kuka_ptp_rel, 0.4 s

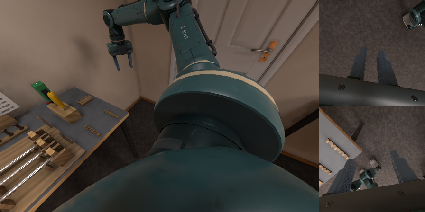R joints -47 131 28 63 126 -82 -155, 509 -494 261, -1 0 -100, -49 -87 1, 62. L joints 83 100 -84 128 -90 89 -18, 287 418 167, -1 1 -100, -71 -70 0, 20. Torso joints 361. Base. Head -62 45. Camera 67 -72 531, 33 -62 -71, -88 -47 0

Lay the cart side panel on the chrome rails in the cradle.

R: PTP_REL {A1 0.22, A2 -0.18, A3 -0.07, A4 0.22, A5 -0.09, A6 0.03, A7 0.02}
L: PTP_REL {A1 0.05, A2 0.14, A3 0.07, A4 0.23, A5 0.01, A6 0.05, A7 0.09}
SET_base({forward -5.1, left -1.5, turn_left -0.97})
